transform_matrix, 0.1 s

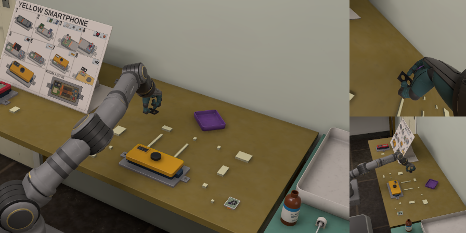R 663 -32 71, 0 0 -100, 99 -15 0, 10, tips 15 23 91, 15 54 92, 5 37 53. Base. Camera -620 -791 991, 75 39 -53, 49 -87 6
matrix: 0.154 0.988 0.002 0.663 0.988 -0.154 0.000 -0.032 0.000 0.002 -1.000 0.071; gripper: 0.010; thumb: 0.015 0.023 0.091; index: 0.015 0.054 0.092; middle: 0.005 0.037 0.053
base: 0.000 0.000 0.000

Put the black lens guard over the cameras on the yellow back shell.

matrix: 0.111 0.994 0.002 0.618 0.994 -0.111 0.000 -0.049 0.000 0.002 -1.000 0.074; gripper: 0.000; thumb: 0.015 0.026 0.089; index: 0.016 0.050 0.090; middle: 0.005 0.037 0.054
